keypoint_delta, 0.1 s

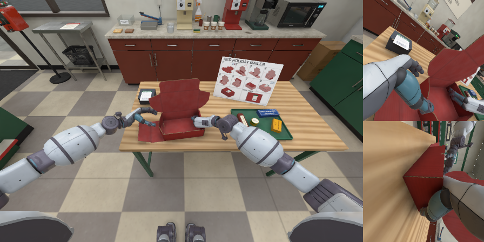R 120 685 553, -4 60 80, -100 3 -7, 3, tips 18 45 152, 28 68 152, 6 69 154. L -176 627 516, 93 37 0, 6 -15 -99, 99, tips 21 1 153, 30 -118 154, 6 -118 154. Base. Head 0 52. Camera 717, 0 79 62, 100 0 0

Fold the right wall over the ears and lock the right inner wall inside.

R496505498505495503514495506t508533485i501483493m501488494 L493490498487532501494515494t500500500i500501500m500501500 B500500500
